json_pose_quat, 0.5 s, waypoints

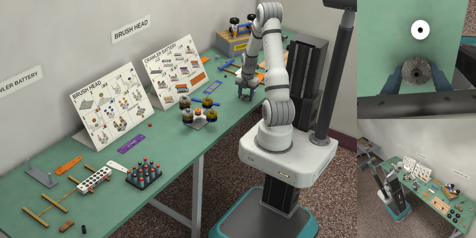R -257 -324 13, 0 0 -100, -11 99 0, 51. Base. Camera 1473 591 1239, -64 -50 -58, -62 79 0
{"arm": {"position": [-0.257, -0.324, 0.013], "rotation": [0.000, -0.055, 0.998, -0.001], "gripper": 0.051}, "base": [0.000, 0.000, 0.000]}

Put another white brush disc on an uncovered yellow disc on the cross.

{"arm": {"position": [-0.240, -0.324, 0.133], "rotation": [0.003, -0.059, 0.998, 0.000], "gripper": 0.047}}
